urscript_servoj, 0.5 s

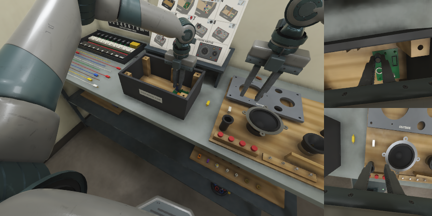R joints 113 33 -104 107 -72 84 81, 564 -138 979, 0 0 -100, -17 -99 0, 36. L joints 109 23 -123 88 110 -66 46, 668 141 850, 0 0 -100, -17 -99 0, 16. Torso joints 608. Base. Camera 129 26 1329, 60 22 -77, 34 -94 0
servoj([1.9801, 0.5711, -1.8123, 1.8667, -1.2484, 1.4620, 1.4053]) # right
rq_move(183) # right
servoj([1.8960, 0.4018, -2.1458, 1.5289, 1.9128, -1.1594, 0.7971]) # left
rq_move(222) # left
set_torso([0.608])
set_base([0.000, 0.000, 0.0000])

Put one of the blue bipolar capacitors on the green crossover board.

servoj([1.9794, 0.5705, -1.8125, 1.8648, -1.2484, 1.4622, 1.4039]) # right
servoj([1.8849, 0.4020, -2.1481, 1.5278, 1.9043, -1.1516, 0.7988]) # left
rq_move(255) # left
set_base([0.000, 0.000, 0.0004])
